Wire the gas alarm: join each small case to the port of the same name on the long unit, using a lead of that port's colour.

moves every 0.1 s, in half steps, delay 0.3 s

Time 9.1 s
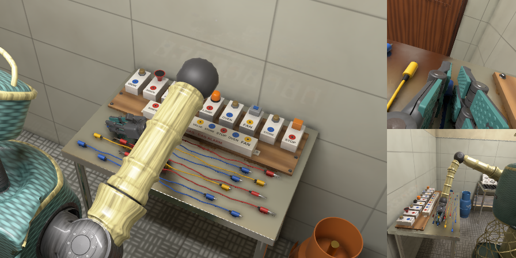C547 R432827562415532541544500590013e516704487

Re554538472
Re550542475
Re546542475
Re543540474
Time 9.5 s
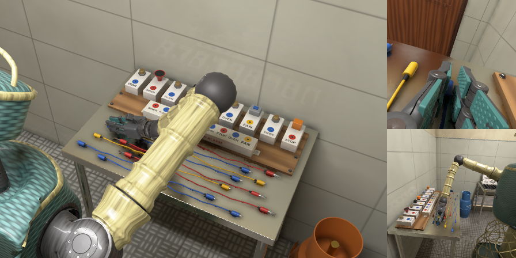C547 R432826562415532541544500590013e528712481

Re538544478
R499504498e537540476
Re534542478
Re529542481
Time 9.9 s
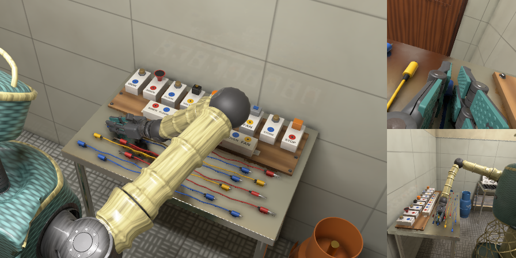C547 R432826562415532541544500590013e537721476

Re527538480
Re522540483
Re523534480
R501504497e521534481
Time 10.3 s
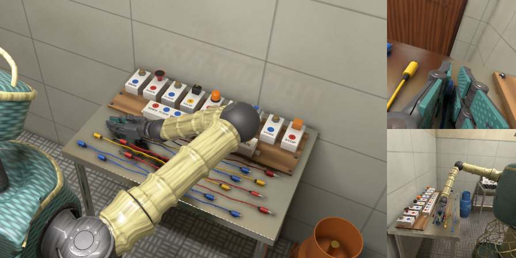C547 R432826562415532541544500590013e544729471

Re520534482
Re518534484
Re515530486
Re511524488
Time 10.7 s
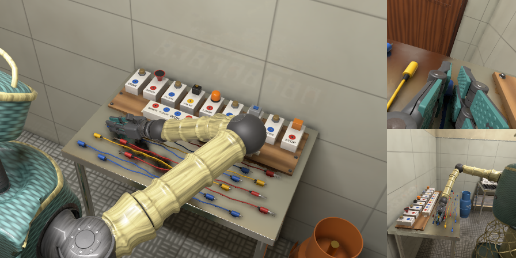C547 R432826562415532542544500590013e549736467

R503494498e510508489
R508478495e510484486
R516450492501492490500e498428494
R522432486503484475500e484378498
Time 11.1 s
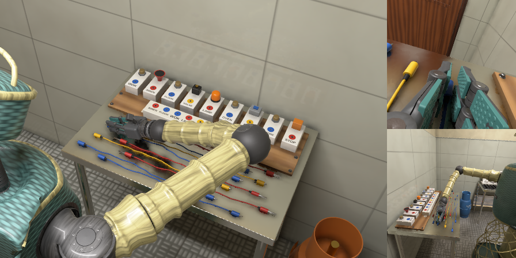C547 R432826562415532542544500590013e551742464

R526426485505478463500e466344503
R526442485507474455500e446336509
R527452487506472451500e429342512
R532460487508468442500e416344510
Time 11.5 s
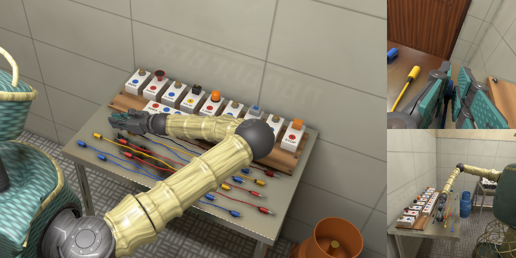C547 R436815560416541537537493593013e549720463

R538466482508464435500e404348507
R543476482509460430500e381350511
R548486483509460430500
R551494486509462430500
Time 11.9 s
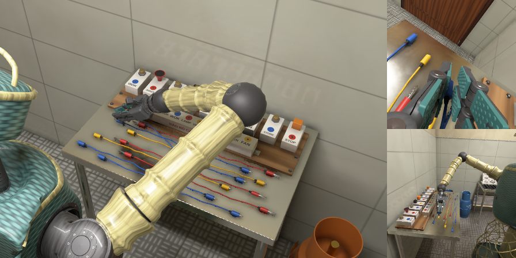C547 R444805556434572522506476597013e534689464

R553494490511462429500
R556498495511462429500
R560502504509462430500e321432521
R564506525509464432500e345468529
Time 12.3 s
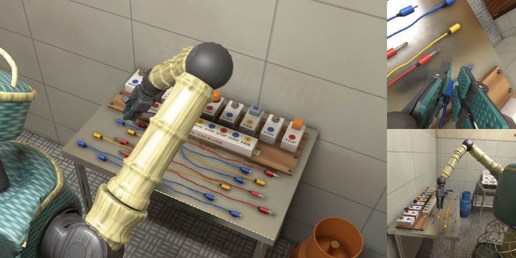C547 R454804553465593515471474592013e503662466

R568512546510464434500e354496540
R566514569508474450500e417524545
R562512584504488473500e491542544
R552510576502496492500e523542535
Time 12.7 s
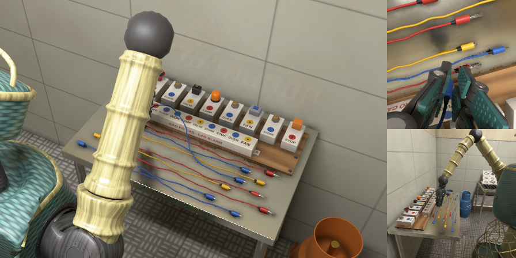C547 R467805556508598519438490578013e472654472

R535508551e520530523
R515502526e508516512
Re499506506
R498500501501500497500
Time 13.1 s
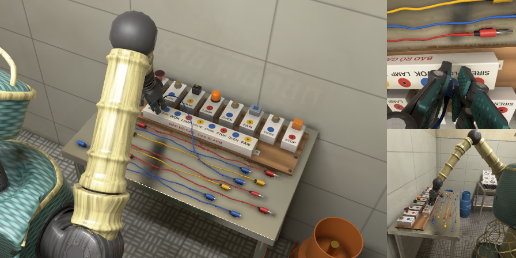C547 R479808572522595522430500571013e473662479

hold
hold
hold
hold
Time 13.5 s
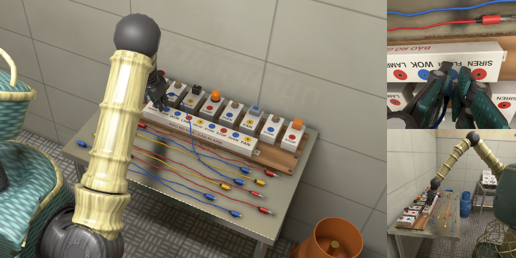C547 R479808574523595523430500571013e472663480

R502504503
R503508508
R502510506
R501508502
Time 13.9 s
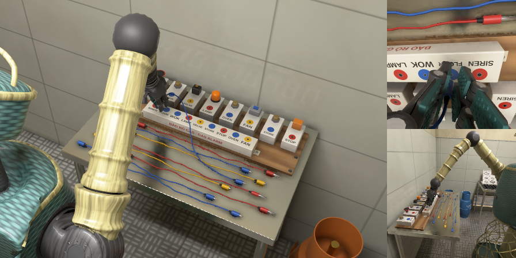C547 R480808574523595523430500571013e472663481

R500510500
R500514500e502510506
Re503508505
hold
